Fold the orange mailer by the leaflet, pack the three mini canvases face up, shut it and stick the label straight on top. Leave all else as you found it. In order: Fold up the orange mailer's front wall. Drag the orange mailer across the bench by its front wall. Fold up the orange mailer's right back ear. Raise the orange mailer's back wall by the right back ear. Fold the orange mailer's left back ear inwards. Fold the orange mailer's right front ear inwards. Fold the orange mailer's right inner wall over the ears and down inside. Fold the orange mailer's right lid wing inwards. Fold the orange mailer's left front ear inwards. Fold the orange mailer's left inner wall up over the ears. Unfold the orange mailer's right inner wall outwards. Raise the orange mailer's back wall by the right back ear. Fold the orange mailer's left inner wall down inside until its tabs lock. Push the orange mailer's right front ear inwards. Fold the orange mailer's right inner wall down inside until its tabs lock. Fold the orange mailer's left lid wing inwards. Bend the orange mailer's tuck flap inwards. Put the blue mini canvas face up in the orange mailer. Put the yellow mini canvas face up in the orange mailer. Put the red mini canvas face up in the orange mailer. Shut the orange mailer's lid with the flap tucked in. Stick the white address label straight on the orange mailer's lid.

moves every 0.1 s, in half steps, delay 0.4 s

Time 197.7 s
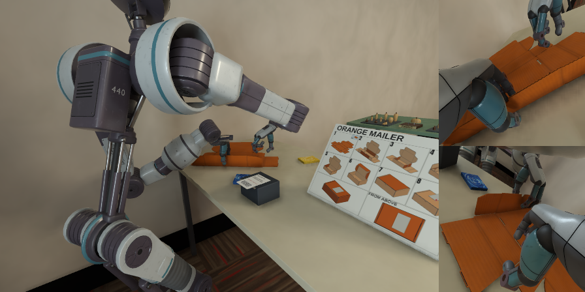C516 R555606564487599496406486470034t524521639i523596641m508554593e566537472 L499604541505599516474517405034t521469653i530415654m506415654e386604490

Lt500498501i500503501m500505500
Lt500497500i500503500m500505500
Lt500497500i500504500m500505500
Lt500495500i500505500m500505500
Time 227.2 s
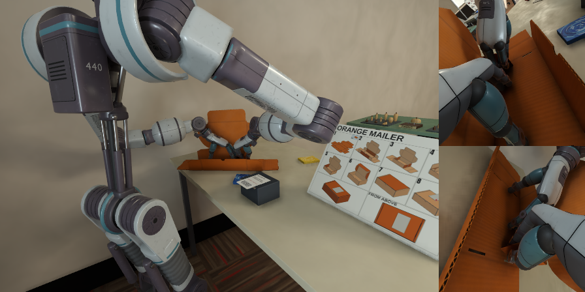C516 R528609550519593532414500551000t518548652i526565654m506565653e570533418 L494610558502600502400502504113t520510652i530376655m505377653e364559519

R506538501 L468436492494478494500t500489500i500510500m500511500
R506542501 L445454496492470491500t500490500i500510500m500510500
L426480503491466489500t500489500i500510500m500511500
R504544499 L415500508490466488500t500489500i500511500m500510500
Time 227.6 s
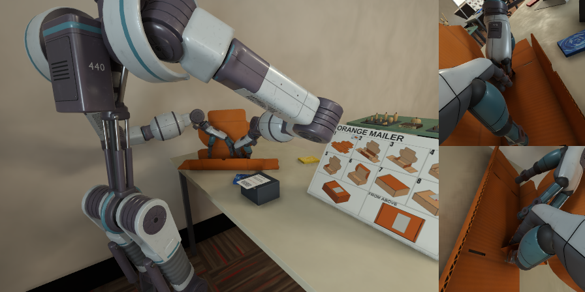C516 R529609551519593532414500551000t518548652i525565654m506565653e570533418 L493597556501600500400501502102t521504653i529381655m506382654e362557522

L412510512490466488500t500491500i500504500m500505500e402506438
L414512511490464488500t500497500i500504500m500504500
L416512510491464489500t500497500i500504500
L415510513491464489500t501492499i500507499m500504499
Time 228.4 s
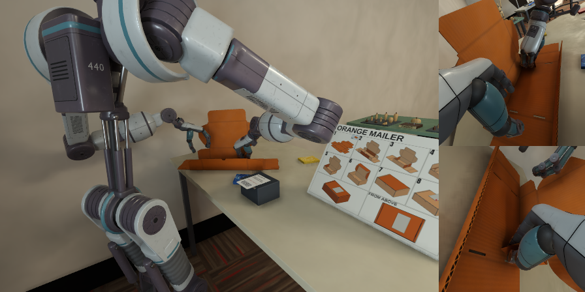C516 R529610551519593533414500551000t517548652i525565654m506565653e570533418 L464587556520598494411515457064t521484653i529400655m506400654e330557505

L444546534491464489500t500501500i500499500
L462558544493464490500
L483566554493464490500
L503564560492466491500
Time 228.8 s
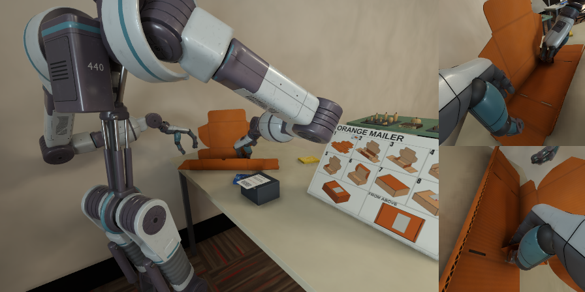C516 R529610551519593533414500551000t517548652i525565654m506565653e570533418 L447588559530595495426520435061t522483653i530402654m506401654e314554490

L518556557492470491500
L524546551495474492500
L522536541498482497500
L515526531
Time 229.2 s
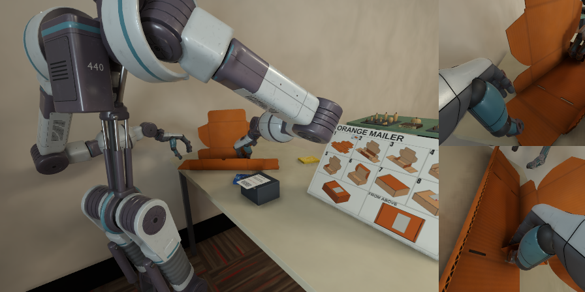C516 R529610551519593533414500551000t517548652i525565654m506565653e570533418 L440598568539592498447521418062t521483653i530401655m506401654e314560476

L510516519
hold
hold
R506542501 L502506503500500500500
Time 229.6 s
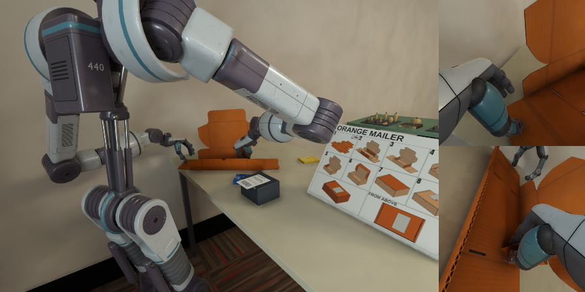C516 R529610551519593533414500551000t517548652i525565654m506565653e570533418 L443606577544590501461520410062t521483653i530401655m506401654e327569472

hold
hold
hold
hold
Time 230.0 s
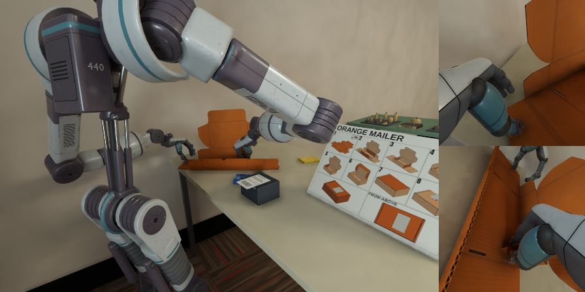C516 R529610551519593532414500551000t517548652i525565654m506565653e570533418 L444607578544590501461520410062t521483653i530401655m506401654e329570473

L504506507
L505508508
L505510508
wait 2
L507506503
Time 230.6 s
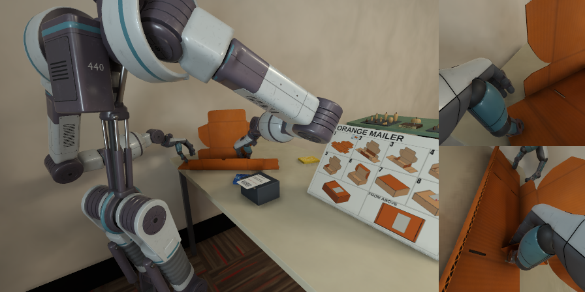C516 R529610551519593532414500551000t517548652i525565654m506565653e570533418 L444607578544590502461521410062t521483653i530401655m506401654e329570473

L528500499501498502500
L552494495503496501500
L564492492503496501500
L560492489502496503500
L535496480503498505500
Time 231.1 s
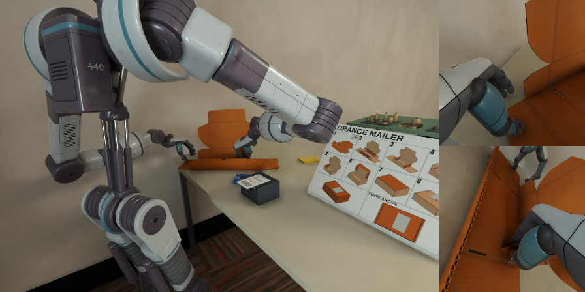C516 R529610551519593532414500551000t517548652i525565654m506565653e570533418 L445607578544590501461520410062t521483653i530401655m506401654e330570473

L507502467505498508500
R504540499 L493506459507500514500
L499504458507500517500
L509504458508500519500
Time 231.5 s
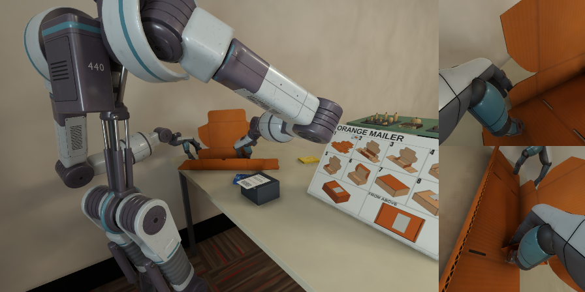C516 R529610551519593532414500551000t517548652i525565654m506565653e570533418 L456604576543590505464522410062t522483653i530401655m506401654e340576471

L516504459508500519500i500502500
L523502461508500519500
L527502465509500521500i500503500
L534502468510502519500
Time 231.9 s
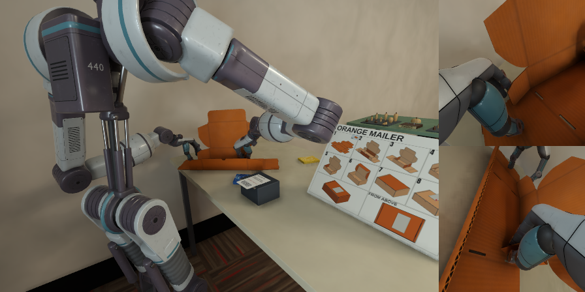C516 R529610551519593532414500551000t517548652i525565654m506565653e570533418 L455604567534594510462523411063t522483653i530399655m506401654e342578463

L537502473509502518500i501503500
L541502478507500517500
L544502483504500514500
L549504487503502508500
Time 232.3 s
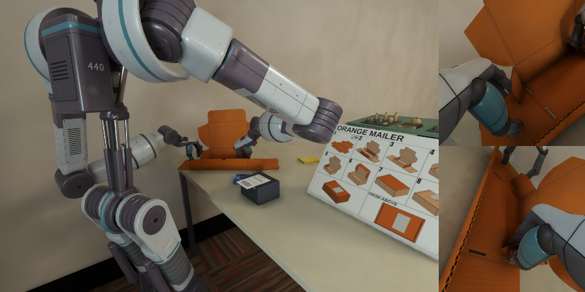C516 R529610551519593532414500551000t517548652i525565654m506565653e570533418 L459604559521596516459524412063t521483653i529400655m506401654e347580456

L554504491i503498500e529504519
R499540496 L555504497i503495500e519500543
L555504504i504494500e522500545
L557504510i504491500e534502537
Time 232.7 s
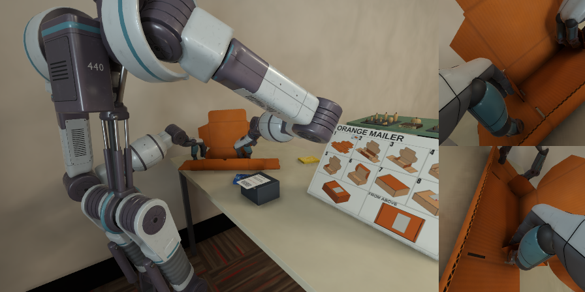C516 R529610552519593532414500551000t517548652i525565654m506565653e570533418 L465604555512597522457524413060t521483653i528405654m506401654e356583453

L560504515i506490501
L548504526i504492501
L540502529i505492501e522496552
L521500522i502496500e506494546
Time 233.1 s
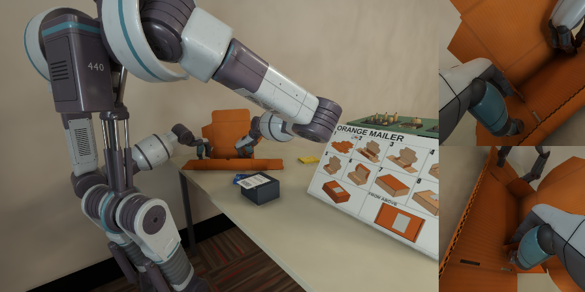C516 R531610553520593532415500552000t518548653i525567654m506562652e570533419 L473603555512597522458525413060t521483653i528406654m506401654e361583457

L506502513i499501500
Li497504500
Li497504500m500496501
L503502505498500501500
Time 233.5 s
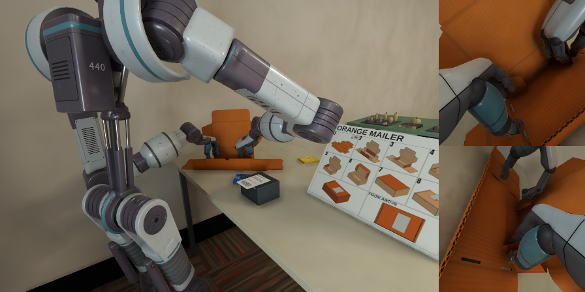C516 R531610552519593532415500552000t518548652i525567654m506563652e570533418 L482603558511597522456525413063t521483653i533397655m505403654e368584464

hold
Lm500496500
hold
Lm500495500
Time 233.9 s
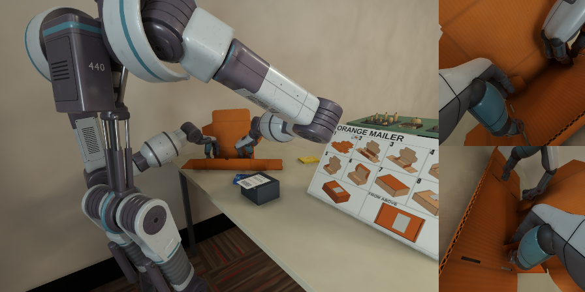C516 R531610552520593532415500552000t518548653i525567654m506562652e570533418 L482603559511597522456525414062t521483653i530400655m506403654e368583466

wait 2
L500482493t500503500i500497500m501491500
L494458480m501491500
L482436469496492501500i500498500m501492500e498500494
L464430464492482503500m500499500e487496509
L447446456489474502500m499504500e485500491
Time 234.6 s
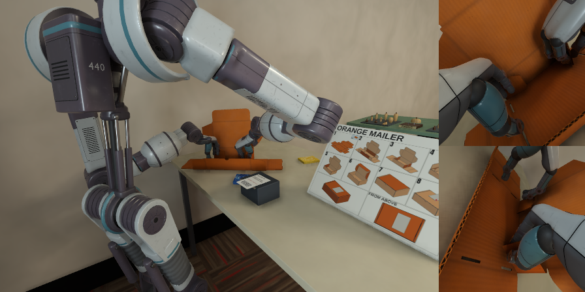C516 R531610553520593532415500552000t518548653i525567654m506562652e570533418 L482603559511597522456524413062t521483653i530400655m506402655e368583466

L431470450488466503500e489506457
L424490442485462503500e481506453
L426490441485462503500e474500467
L431500435486464504500m500501500e484502453
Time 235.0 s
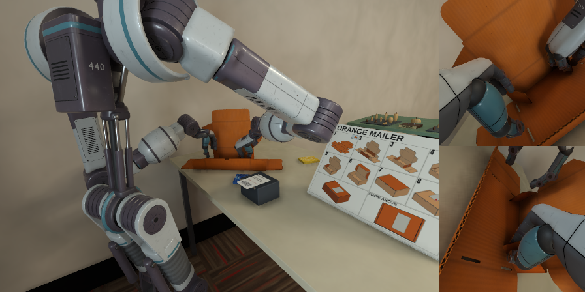C516 R530610552520593532415500552000t518548653i525568654m506562652e570533418 L478591553510597520461523411071t521486653i530398655m507392655e367583466

L446504428486462504500e492502455
L472512425486462504500e510504467
L495512434486462504500e537508469
L508516447484462505500
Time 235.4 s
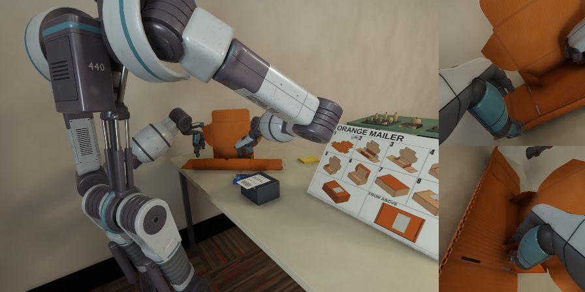C516 R530610552519593532415500552000t518548653i525568654m506562652e570533418 L463587541505599514484514402069t521486653i530398655m506397655e362584458

L514512462486466504500
L510506482491478504500
hold
L501504504498498501500
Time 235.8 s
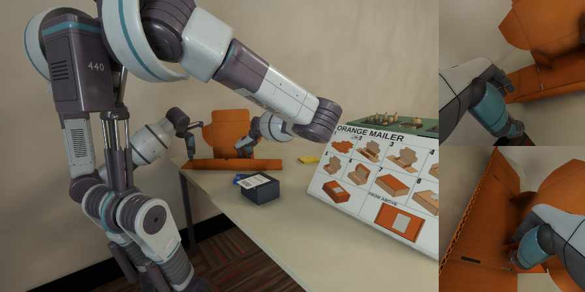C516 R530610552519593532415500552000t518548653i525567654m506562652e570533418 L456588525502600506510506401068t521486653i530398655m506397655e364584449

L501504504
L502502503t500498500i500501500m500502500
R496538493494498502500 L507496507t500495500i500505500m500505500
R496534493491498504500 L512488514498502501500t500491500i500508500m500509500
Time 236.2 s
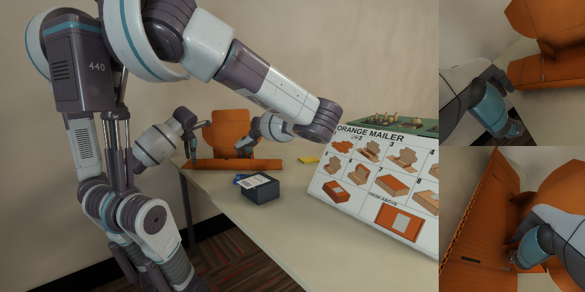C516 R530610552519593532414500552000t518548653i525568654m506562652e570533418 L457589520500600500526500404068t521486653i530398655m506398655e374586444

R494530494488496503500 L517482522498516504500t500495500i500505500m500505500
R495528496489496502500 L522480526499532506500t500496500i500505500m500505500
R495524496489498502500 L524480530498544508500t500497500i500504500m500503500e484496570
R497522495489498502500 L524484530499548510500t500497500e480492575
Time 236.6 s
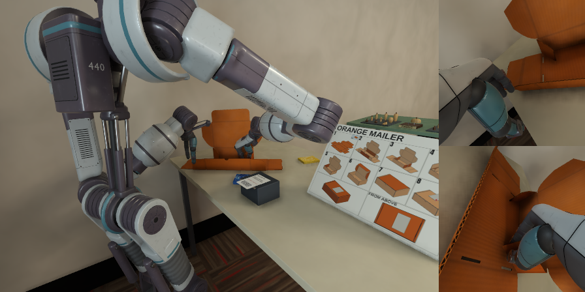C516 R530610552519593532415500552000t518548653i525568654m506562652e570533419 L458588520500600500527500404065t521485653i530399655m506399655e374586444

R495520496489498502500 L523490535499550510500t500498500i500502500e476490573
R495516496489498502500 L525496534499550510500t500493499i500506499m500503499e474488567
L524498532501550509500t500501500i500500499m500501500e472486566
L524500532503550508500t499500500i500499500e469482566
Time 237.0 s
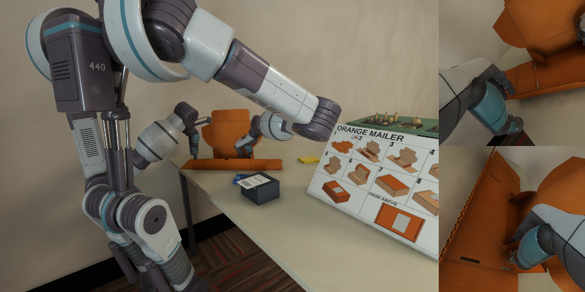C516 R530609552518594528414501552000t518548653i525568654m506562652e570532421 L461584524496600499508500400052t522479653i530407655m506407655e375586454

L522504533502550506500t500502500m500499500
L522504533502552506500m500499500
L522506533503552508500
L521506532504550507500
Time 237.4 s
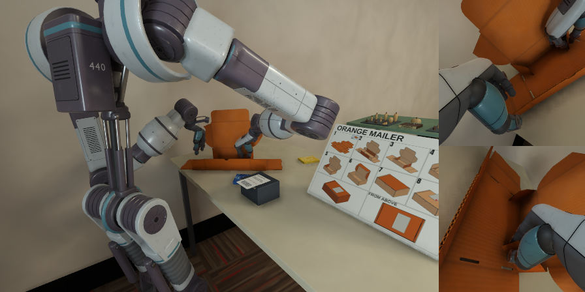C516 R530609552517596524414503551000t519548653i525568654m506562652e570531423 L466582532488599503473500404043t522474653i530412654m506409654e371583469

L524508532506550506500
L522510531505550504500
L522512531505550504500
L522512531507550503500
